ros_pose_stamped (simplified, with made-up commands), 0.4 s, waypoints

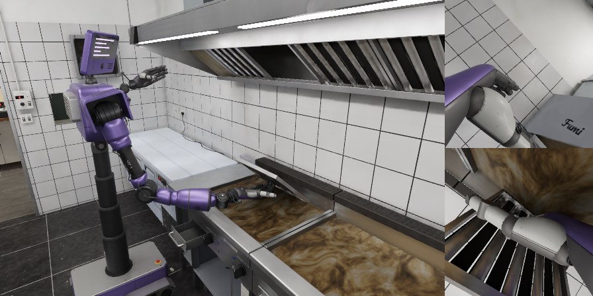R 888 -679 1079, 72 1 69, 69 0 -72, 94, tips 193 85 120, 37 207 201, 7 202 202, -22 208 196, -54 204 162. L 656 437 1711, 61 -77 16, -70 -63 -34, 168, tips 26 18 216, 37 -182 218, 7 -183 219, -22 -184 213, -49 -181 180. Camera -252 -1957 1845, 51 80 -32, 84 -55 -3
right_pose: {position: {x: 0.8878, y: -0.6792, z: 1.0787}, orientation: {x: -0.282, y: 0.276, z: -0.649, w: 0.651}}
right_gripper: {position: 0.0936}
right_thumb: {thumb_x: 0.1932, thumb_y: 0.0847, thumb_z: 0.1204}
right_index: {index_x: 0.0366, index_y: 0.2069, index_z: 0.2013}
right_middle: {middle_x: 0.0066, middle_y: 0.2022, middle_z: 0.2016}
right_ring: {ring_x: -0.0221, ring_y: 0.2079, ring_z: 0.1956}
right_little: {little_x: -0.0538, little_y: 0.2036, little_z: 0.1624}
left_pose: {position: {x: 0.6558, y: 0.4371, z: 1.7112}, orientation: {x: 0.526, y: -0.379, z: 0.733, w: 0.207}}
left_gripper: {position: 0.1680}
left_thumb: {thumb_x: 0.0263, thumb_y: 0.0185, thumb_z: 0.2162}
left_index: {index_x: 0.0368, index_y: -0.1824, index_z: 0.2183}
left_middle: {middle_x: 0.0070, middle_y: -0.1830, middle_z: 0.2192}
left_ring: {ring_x: -0.0219, ring_y: -0.1840, ring_z: 0.2127}
left_little: {little_x: -0.0491, little_y: -0.1808, little_z: 0.1800}

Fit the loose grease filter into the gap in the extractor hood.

right_pose: {position: {x: 0.9351, y: -0.6811, z: 1.0534}, orientation: {x: -0.308, y: 0.316, z: -0.633, w: 0.637}}
right_gripper: {position: 0.0942}
right_thumb: {thumb_x: 0.1952, thumb_y: 0.0836, thumb_z: 0.1166}
right_index: {index_x: 0.0366, index_y: 0.2067, index_z: 0.2013}
right_middle: {middle_x: 0.0064, middle_y: 0.2020, middle_z: 0.2027}
right_ring: {ring_x: -0.0221, ring_y: 0.2078, ring_z: 0.1957}
right_little: {little_x: -0.0494, little_y: 0.2039, little_z: 0.1625}
left_pose: {position: {x: 0.6558, y: 0.4371, z: 1.7112}, orientation: {x: 0.525, y: -0.379, z: 0.734, w: 0.207}}
